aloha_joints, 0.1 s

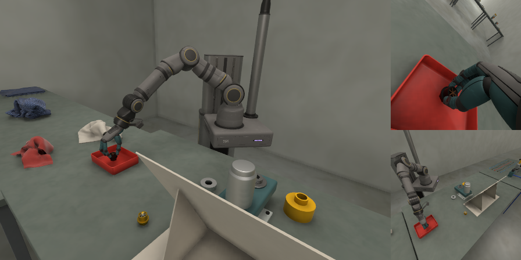R joints 98 49 34 88 -43 16 15, 252 -527 894, 0 0 -100, 51 -86 0, 17, tips 13 24 104, 19 53 106, 4 53 105. Torso joints 577. Base. Camera 1006 -305 1308, -91 13 -38, 13 99 3
[1.719, 0.862, 0.592, 1.530, -0.754, 0.288, 0.263, 0.21, 0.013, 0.024, 0.104, 0.019, 0.053, 0.106, 0.004, 0.053, 0.105, 0.577, 0.000, 0.000, 0.000]

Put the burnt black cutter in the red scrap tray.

[1.700, 0.875, 0.565, 1.532, -0.762, 0.262, 0.276, 0.02, 0.016, 0.040, 0.099, 0.017, 0.041, 0.102, 0.004, 0.048, 0.103, 0.577, 0.000, 0.000, 0.000]
